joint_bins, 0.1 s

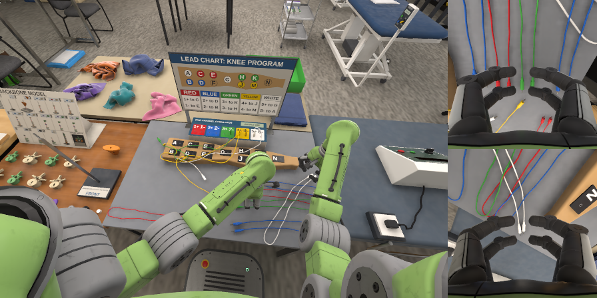R joints 15 -6 54 65 62 -150 8, 492 -312 871, 0 0 -100, 79 62 0, 20, tips 19 -18 131, 18 18 130, -18 18 130, -18 -17 130. L joints -42 -25 86 31 38 -114 84, 380 -71 815, 0 0 -100, -100 -8 0, 19, tips 19 18 130, 18 -17 131, -18 -18 131, -18 18 131. Torso joints 702. Base. Camera 104 6 1539, 57 7 -82, 11 -99 0

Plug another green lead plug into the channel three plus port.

128 128 128 128 128 128 128 39 128 128 128 128 128 128 128 128 128 128 128 128 128 131 121 127 125 135 125 39 128 128 128 128 128 128 128 128 128 128 128 128 128 128 128 128
